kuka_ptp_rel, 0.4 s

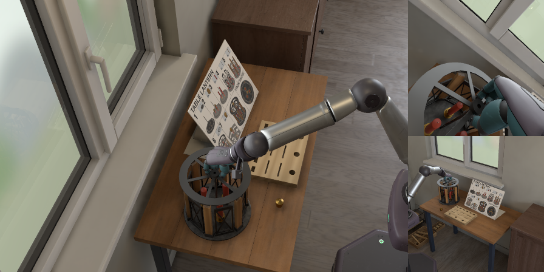R joints 12 46 37 76 -64 34 55, 731 104 225, 11 1 -99, 99 -6 10, 8, tips 14 31 124, 16 62 125, 7 45 62, -10 43 56, -22 41 51. Torso joints 593. Base. Camera 410 1055 1631, 22 -60 -77, -96 -28 -5

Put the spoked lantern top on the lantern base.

PTP_REL {A1 -0.60, A2 0.38, A3 -1.09, A4 0.51, A5 -0.89, A6 -0.94, A7 1.74}
GRIP(0.0)
